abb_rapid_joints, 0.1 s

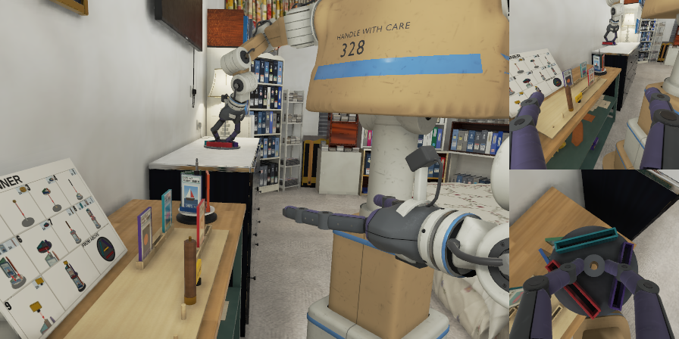R joints 73 119 -109 137 -75 -51 -63, 35 -631 1095, -6 -57 -82, -99 12 -1, 20, tips 0 -19 146, 0 18 146. L joints 61 25 -102 37 -39 88 106, 381 135 1091, -26 -96 -7, -97 26 2, 126, tips 0 75 146, 0 -74 147. Torso joints 717. Base. Camera 769 410 1223, -64 -75 -18, -76 64 3
T_ROB_R: MoveAbsJ [72.9,119.4,-108.8,136.7,-75.2,-50.6,-62.6], vmax, fine, tool0;
T_ROB_R: g_MoveTo 20.3;
T_ROB_R: Set_thumb [0.0,-18.9,145.5];
T_ROB_R: Set_index [0.0,17.9,146.1];
T_ROB_L: MoveAbsJ [60.9,24.7,-102.0,36.8,-39.3,88.2,105.8], vmax, fine, tool0;
T_ROB_L: g_MoveTo 126.1;
T_ROB_L: Set_thumb [0.0,74.6,146.0];
T_ROB_L: Set_index [0.0,-74.1,146.5];
Set_torso [716.7];
Set_base [0.0,0.0,0.0];

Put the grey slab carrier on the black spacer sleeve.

T_ROB_R: MoveAbsJ [63.2,112.2,-105.2,134.2,-78.2,-47.5,-44.9], vmax, fine, tool0;
T_ROB_R: g_MoveTo 5.7;
T_ROB_R: Set_thumb [0.0,7.2,133.1];
T_ROB_R: Set_index [0.0,-17.6,126.4];
T_ROB_L: MoveAbsJ [60.9,24.8,-101.9,37.0,-39.5,88.1,105.7], vmax, fine, tool0;
